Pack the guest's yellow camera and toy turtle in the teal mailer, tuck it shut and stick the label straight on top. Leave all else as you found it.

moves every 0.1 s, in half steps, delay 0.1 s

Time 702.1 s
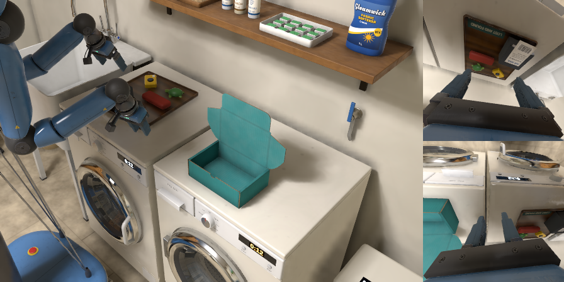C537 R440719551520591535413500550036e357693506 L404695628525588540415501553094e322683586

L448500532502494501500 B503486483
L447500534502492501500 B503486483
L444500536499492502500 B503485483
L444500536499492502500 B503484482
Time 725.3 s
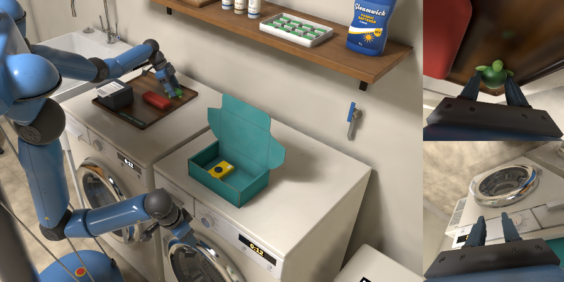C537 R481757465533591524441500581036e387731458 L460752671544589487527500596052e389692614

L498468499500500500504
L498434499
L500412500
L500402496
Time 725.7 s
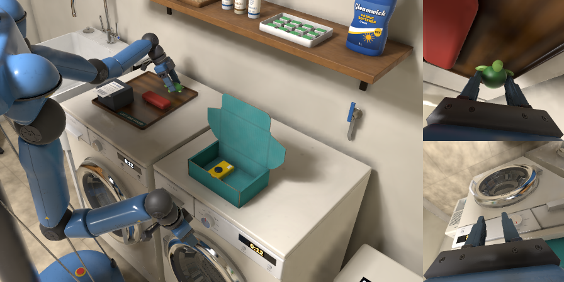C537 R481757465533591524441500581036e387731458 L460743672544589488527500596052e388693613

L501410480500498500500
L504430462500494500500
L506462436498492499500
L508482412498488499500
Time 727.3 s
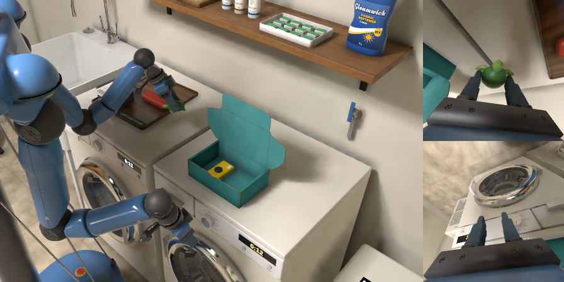C537 R481757465533591524441500581036e387731458 L466724597546589505489500599052e383722570

L520502403500486500500
L528502404498484499500
L539502410498482499500
L547502416500482500500
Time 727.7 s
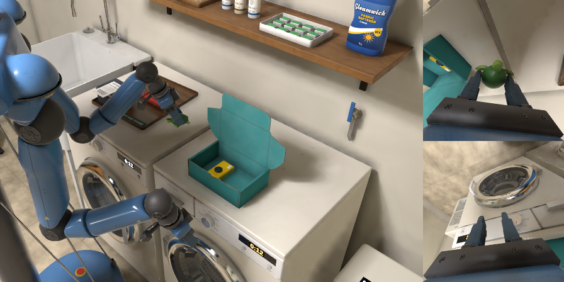C537 R481757465533591524441500581036e387731458 L471725576544589510477500597052e383723560

L556504421500482500500
L564504422498482499500
L570506428498482499500
L574504430501480498500
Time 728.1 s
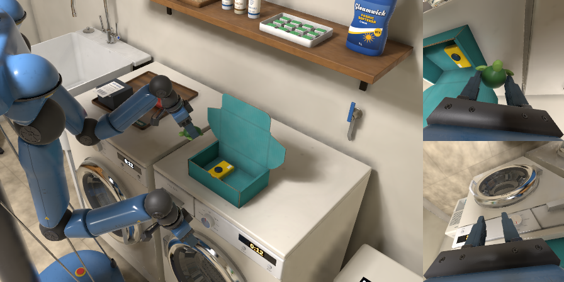C537 R481757465533591524441500581036e387731458 L486726556542589517461500592052e395717550

L575504431501480498500
L571504435500482500500
L542502461498490499500
L515500488
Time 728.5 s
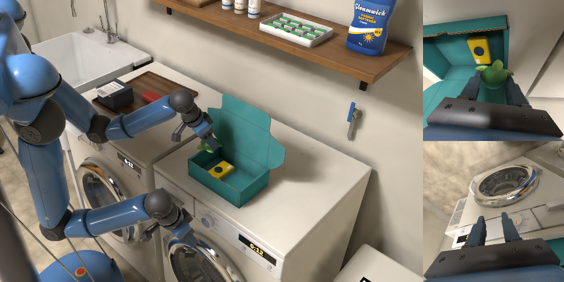C537 R481757464533591524441500581036e387731458 L500727544539589523450500587052e404710543

hold
L497498505500500500500
R500498500
R501490498e500492500 L500490500e500490500
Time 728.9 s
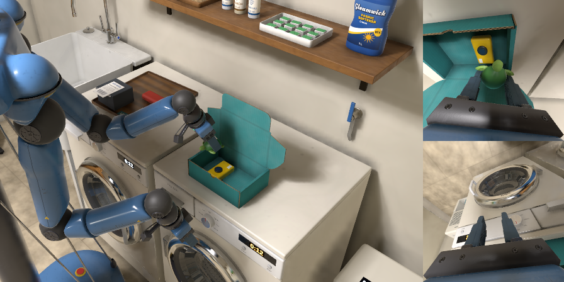C537 R481757465533591524441500581036e387731458 L500727544540589522450501587052e405709542

R500476500e500476500 L501476498e500476500
R500460500e500464500 L500460500e501462498
R498450499e503460499 L497450501e503456499
R497450501e503460499 L497448501e503456499
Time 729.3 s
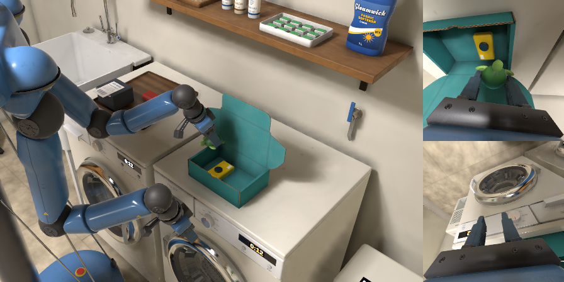C537 R481751464533591524441500581036e387726458 L500720543540589523450500587052e406704542

R499456502e500460500 L498456499e501458498
R500458500e500460500 L500458500e500458500
R501460498e500460500 L500462500e500460500
R500464500e498460499 L500464500e498462499
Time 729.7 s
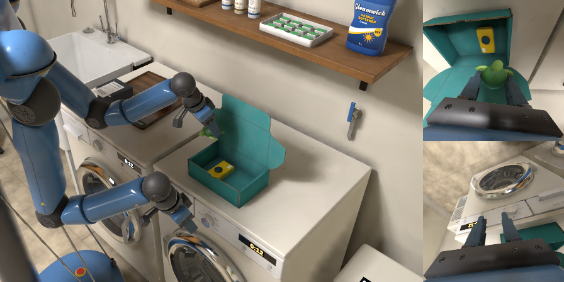C537 R481740464533591524441500581036e388715458 L500709543540589523450500587052e406692542

R500476500e495460502 L500474500e496464500
R500490500
hold
hold
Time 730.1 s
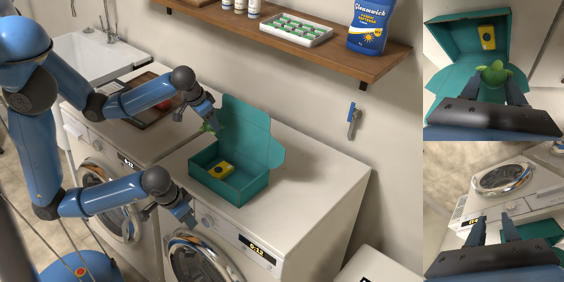C537 R481737465533591524441500581036e387710458 L500707543540589523450500587052e405688542

hold
hold
B500499501
B499495503
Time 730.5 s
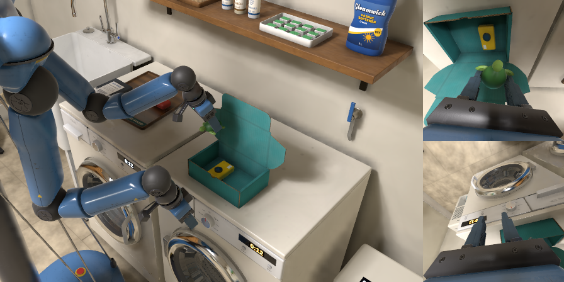C537 R481737465533591524441500581036e387710458 L500706544540589523450500587052e405688542

B499488506
B498479509
B497471513
B496464516
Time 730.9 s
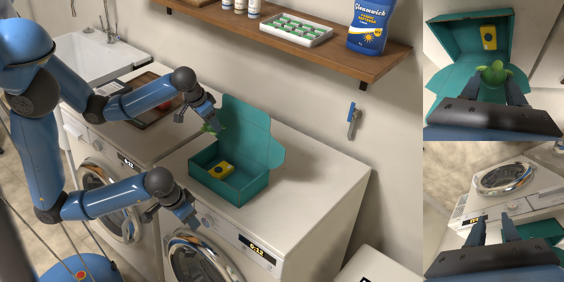C537 R484736462532591524439501579036e390710454 L501706542539589523448501586052e406688539

B496459518
B496455520
B496453522
B495451523
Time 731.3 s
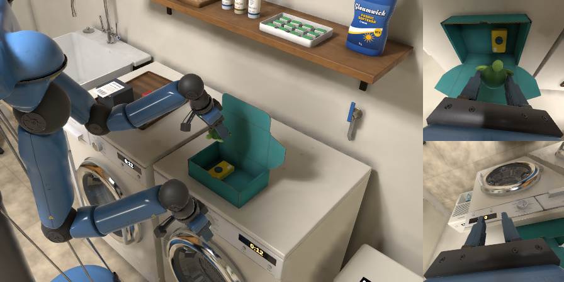C537 R495736450531591527434500575036e402710436 L507706531538589526443500582052e412688521

B495451523
B496451522
B496454521
B496458519
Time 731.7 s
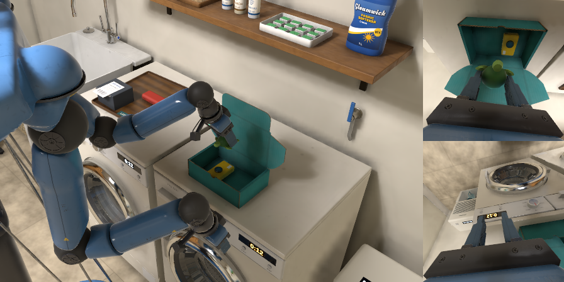C537 R505736441529591528430500571036e411710423 L512706522536589528438500578052e417688509

B496463517
B497469514
B498476511
B498484507
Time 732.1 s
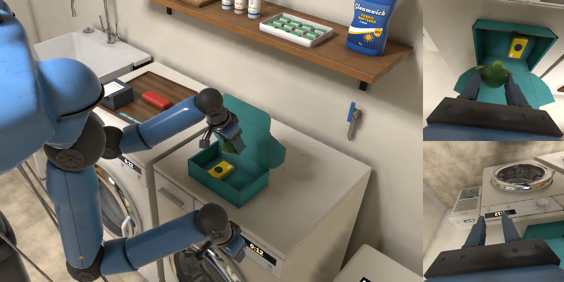C537 R514737434527591530426500567036e422710411 L517706515534589530434500575052e423688497

B499492504
hold
hold
hold
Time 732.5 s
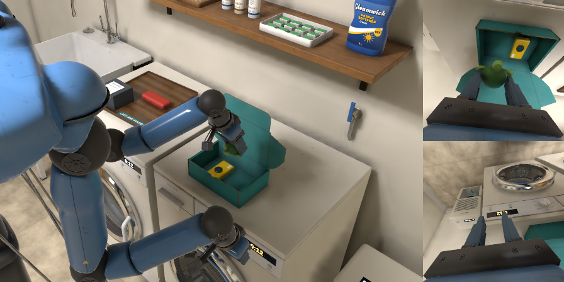C537 R515737433527591530425500567036e425710407 L518706514534589530433500574052e425688494

hold
hold
L503506499
L513536513
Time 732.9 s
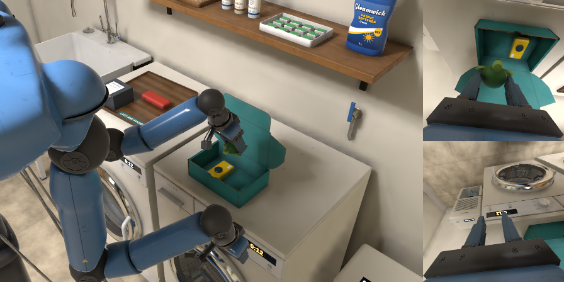C537 R515737434527591530425500567036e424710408 L517706515534589530433500574052e425688494

L523568530
L528582537
L529584535
L525584526500502500500
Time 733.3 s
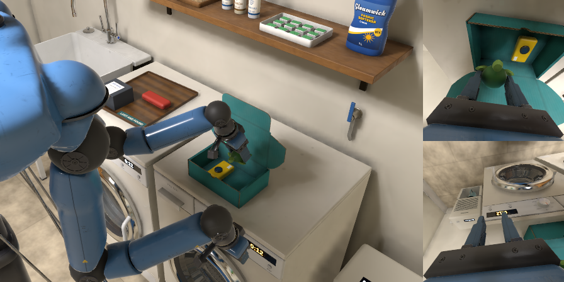C537 R515736434527591530425500567036e424710407 L523721521534589530433500574052e425687496

L518582518
L511578510
L504574504
L499572502
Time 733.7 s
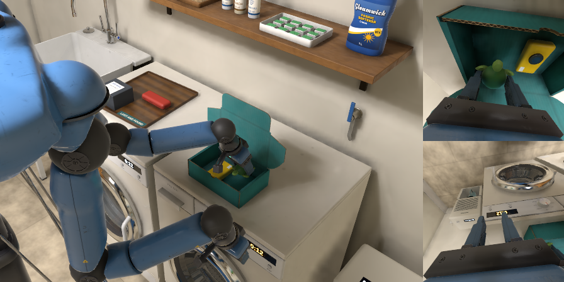C537 R515737433527591530425500567036e424710408 L526741524534589530434500575052e427685498

L498568499
L500550500
L501528498501500498515
hold
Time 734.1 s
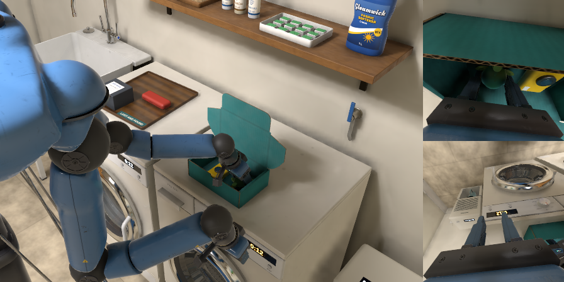C537 R515737434527591530425500567036e424710408 L526752525534589530433500575052e428684498

L498502499
hold
hold
hold
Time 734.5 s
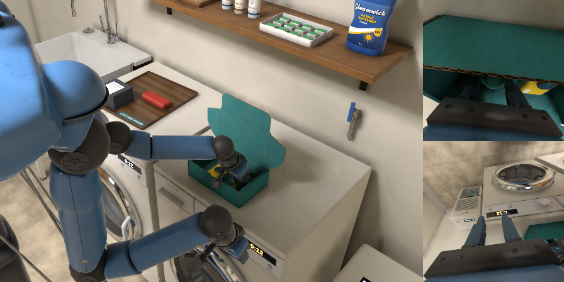C537 R515736433527591530425500567036e424710408 L526753524534589531433500575052e428685498

hold
hold
hold
hold
R517484538504484500500 L497454496498508499500
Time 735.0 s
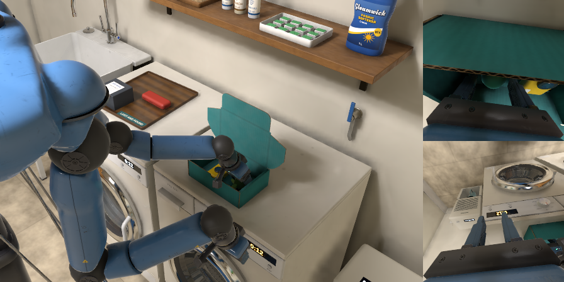C537 R515737433527591530425500567036e425710408 L526753524534589531434500575067e428685498

R532466574507470499500 L493412492499514497500
R539460587509466500500 L488400494500516496500
R537462586509464500500 L484410501502518496495
R537462586510464498500 L470426520502524496500
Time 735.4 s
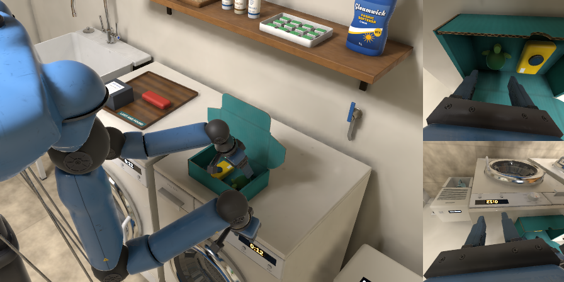C537 R523729451518589541411497546036e442710410 L524733523540588526443502582067e421691498

R537460586510464498500 L456444538500530496490
R537460586510464498500 L445458551501534494500
R535460585510464498500 L441464560502536492495
R535460585510466498500 L439466559502536492500
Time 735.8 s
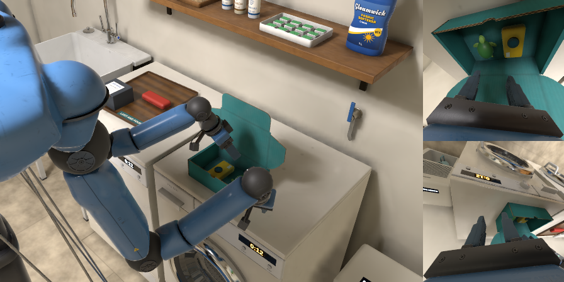C537 R530722468508586550403496523036e456708415 L514724532548586517462503593052e413696502

R536460583509466500500 L442466558501534494495
R537460582509464500500 L442466558501534494500
R537462582510464498500 L440466557501536494495
R538462580510466498500 L440466557501536494500
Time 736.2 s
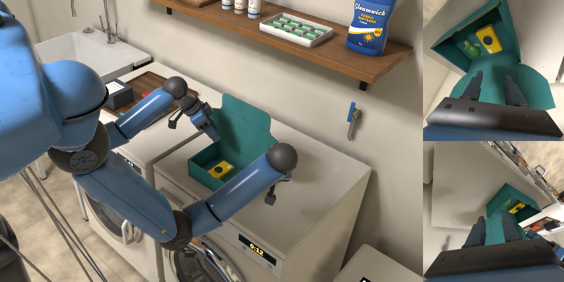C537 R539713486494583556400495496036e474700424 L501716545556583503488504599042e404700509

R540464576510466498500 L440466557499534493495
R544470569510466498500 L444466557500534491500
R549478558510466498500 L453468557502534492500
R551484546510468498500 L475474554501532494500
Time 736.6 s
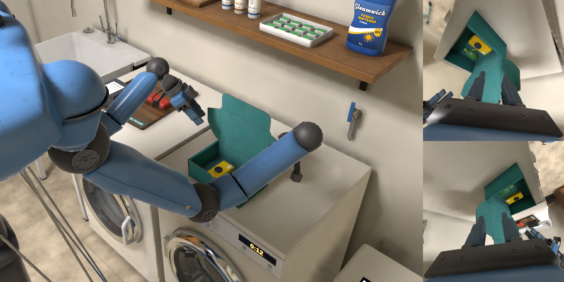C537 R548706502479579558405497469036e490687435 L489709558560579488515503599037e399700518

R550488539507472499500 L495482549501530494500
R538494526505480498500 L515484550501530494500
R517498511503490499500 L532488556503532495500
R504500500 L530490547503526495500
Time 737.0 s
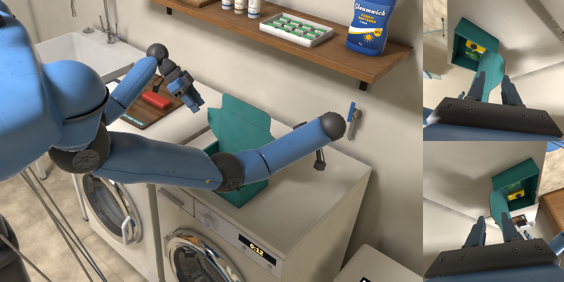C537 R557704510468576557413500451036e504667442 L490704571559576472542501591037e405690533

L514494521501512498500
R499498497
hold
hold
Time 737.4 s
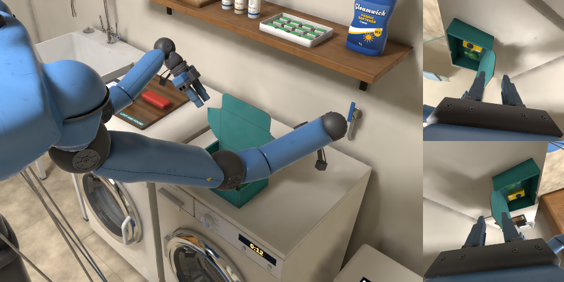C537 R557704510468576557413500451036e504667442 L492704574558575469547500588037e407686537

hold
hold
R499500502
hold
